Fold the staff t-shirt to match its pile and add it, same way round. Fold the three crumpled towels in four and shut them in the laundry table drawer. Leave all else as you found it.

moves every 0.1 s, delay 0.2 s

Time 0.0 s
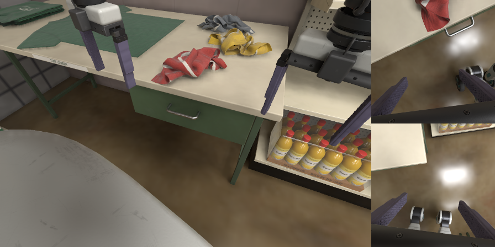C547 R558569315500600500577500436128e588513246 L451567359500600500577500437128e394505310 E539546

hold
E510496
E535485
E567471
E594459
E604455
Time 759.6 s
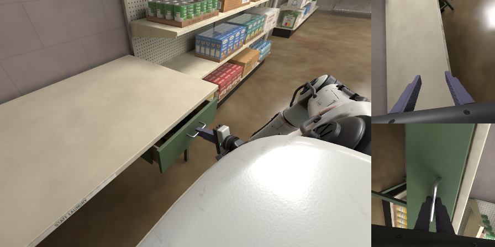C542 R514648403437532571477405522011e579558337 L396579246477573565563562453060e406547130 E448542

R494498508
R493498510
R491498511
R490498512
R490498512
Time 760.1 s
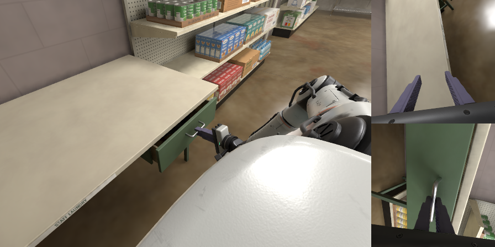C542 R513648404437532571477405522011e579558337 L396579246477573565563562453060e406547130 E448542

R490498512
R490498512
R490498512
R491498511
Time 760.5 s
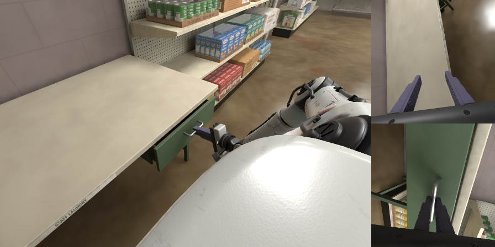C542 R511648405437532571477405522011e578559337 L396579246477573565563562453060e406547130 E448542

R491498511
R491498512
R490498512
R491498512
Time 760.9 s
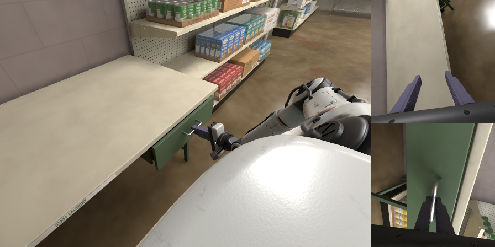C542 R509648407437532571477405522011e577560337 L396579246477573565563562453060e406547130 E448542

R491498512
R491498512
R492498511
R493497510
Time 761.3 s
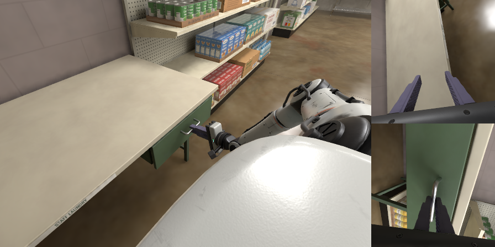C542 R507648408437532571477405522011e576561337 L396579246477573565563562453060e406547130 E448542

R493497510
R493497510
R493497510
R493497510
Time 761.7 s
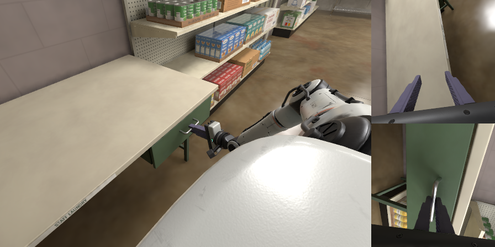C542 R506648409437532571477405522011e576561337 L396579246477573565563562453060e406547130 E448542

R493497511
R493497511
R493497510
R493497510
